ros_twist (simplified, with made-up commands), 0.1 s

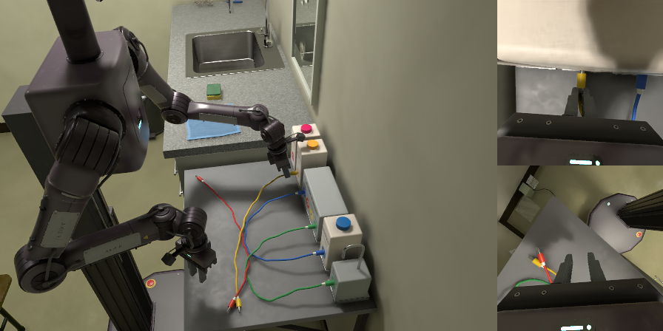R 222 -220 88, -7 -7 -99, -71 70 0, 26. L 557 182 59, 25 1 -97, -1 -100 -1, 7. Base. Camera 337 -855 1057, 6 74 -67, 99 -12 -5

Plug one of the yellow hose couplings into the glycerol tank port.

right_twist: {linear: {x: -0.009, y: 0.000, z: 0.002}, angular: {x: -0.01, y: -0.03, z: 0.00}}
right_gripper: {position: 0.026}
left_twist: {linear: {x: 0.032, y: -0.001, z: 0.013}, angular: {x: 0.02, y: -0.06, z: -0.01}}
left_gripper: {position: 0.000}
cmd_vel: {linear: {x: -0.003, y: 0.000}, angular: {z: 0.00}}
